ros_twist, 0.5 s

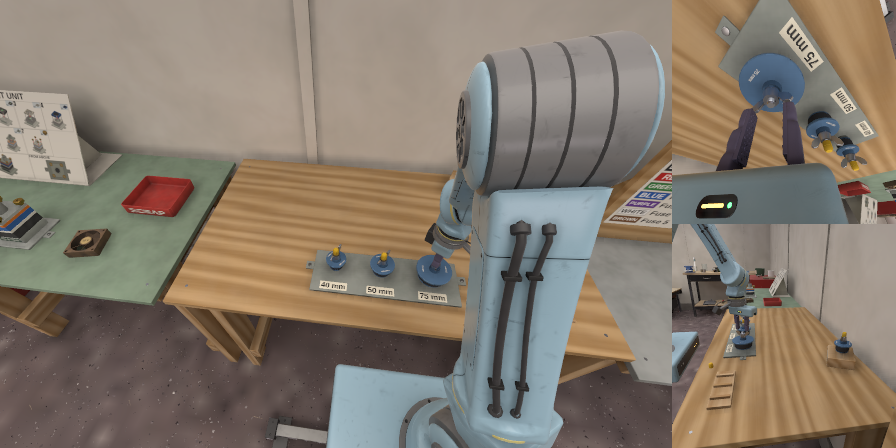R 407 2 101, -1 0 -100, -85 53 1, 32. Base. Camera 17 194 653, 65 8 -76, 12 -99 0

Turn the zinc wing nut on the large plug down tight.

twist: {linear: {x: -0.001, y: -0.026, z: -0.015}, angular: {x: 0.01, y: -0.01, z: 1.71}}
gripper: {position: 0.032}
cmd_vel: {linear: {x: 0.000, y: 0.000}, angular: {z: 0.000}}
